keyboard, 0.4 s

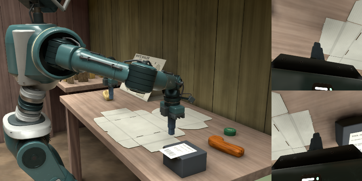R 141 461 1109, 0 100 1, 47 1 -88, 0. L -152 463 1654, 0 100 0, 47 0 -88, 0. Base. Camera 543, 0 25 97, 100 1 0

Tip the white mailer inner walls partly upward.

R> f46 s2 k2 e1 l1 L> d2 f46 w2 i2 j1
